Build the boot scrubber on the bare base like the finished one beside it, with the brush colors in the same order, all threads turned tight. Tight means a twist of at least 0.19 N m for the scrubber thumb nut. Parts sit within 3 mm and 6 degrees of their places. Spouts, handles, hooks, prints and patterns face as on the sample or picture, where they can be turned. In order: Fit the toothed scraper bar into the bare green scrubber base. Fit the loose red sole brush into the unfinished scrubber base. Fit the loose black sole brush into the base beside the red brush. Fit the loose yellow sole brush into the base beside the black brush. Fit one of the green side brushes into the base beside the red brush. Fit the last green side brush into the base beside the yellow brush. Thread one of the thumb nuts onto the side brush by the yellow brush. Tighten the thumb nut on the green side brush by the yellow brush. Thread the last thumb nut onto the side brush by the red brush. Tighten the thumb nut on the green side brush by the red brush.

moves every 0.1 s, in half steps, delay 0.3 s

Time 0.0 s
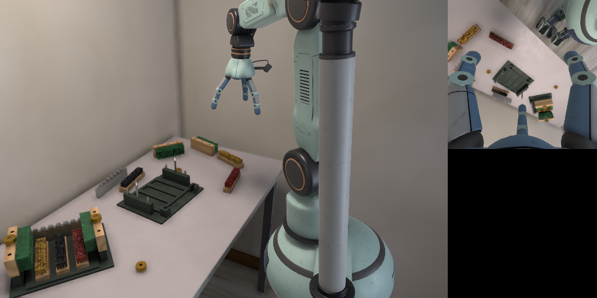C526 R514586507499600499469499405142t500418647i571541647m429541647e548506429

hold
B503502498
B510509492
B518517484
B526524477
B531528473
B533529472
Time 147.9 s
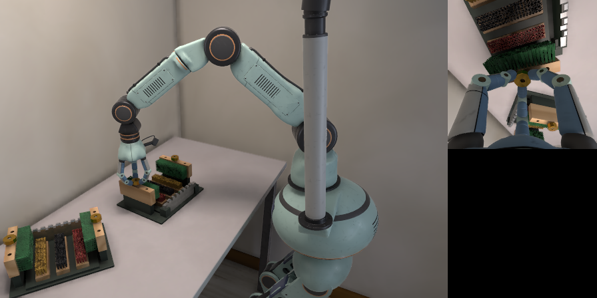C526 R429649488501600500515500401022t500480645i517509645m484509645e501537490

R500498500500610500500
R500498500501610502500
R500498500501608502500
R500498500501610502500
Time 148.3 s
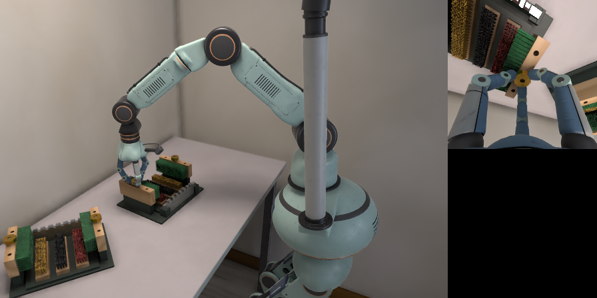C526 R429649488501600500438500422022t500480645i517509645m484509645e501537490

R499498498500610500500
R499498498500610500500
R499498498501610502500i475487484m525488484
R499498498501610502500
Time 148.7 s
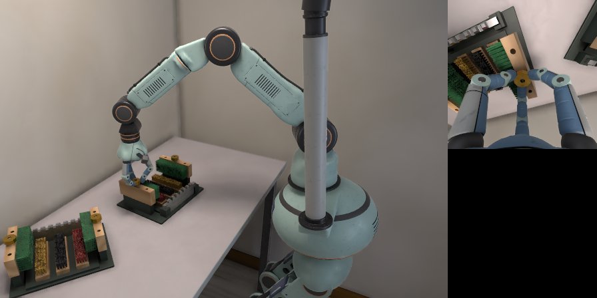C526 R429649489501600500400501493022t500480645i517509645m484509645e501537490

R499498498501610502500
R499498498501610502500
R497498499501610502500
R497498499500610500500
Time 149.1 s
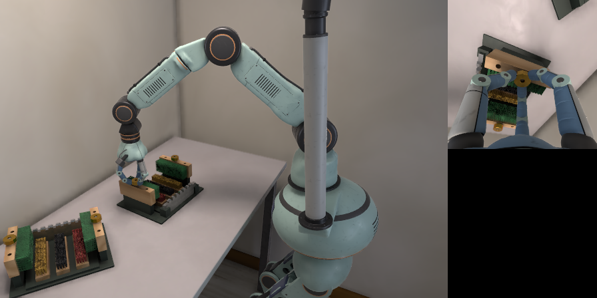C526 R429649488501600500428500569022t500481645i517510645m483509646e501537490

R498498501500608500500
R498498501501610502500
R498498501501610502500
R498498501501610502500
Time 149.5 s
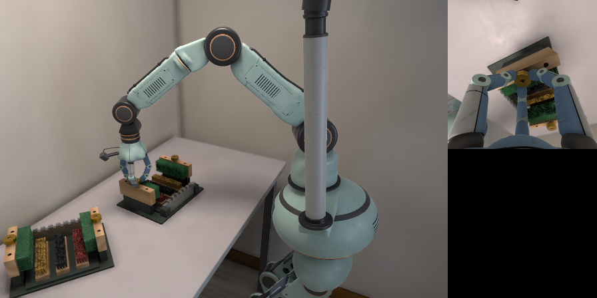C526 R429649488501600500503500600022t500481645i517510645m483509646e501537490

R498498501501612502500
R498498501501602502500
R498498501500564500500
R498498501500524500500
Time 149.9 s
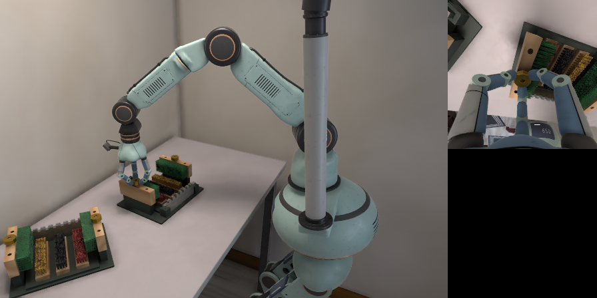C526 R429649488501600500576499565022t500481645i517510645m483509646e501537490

Rt500518491i476486484
hold
Rt500513494i481489489m520491489
R500498500500496500500t500505498i493496497m507497497
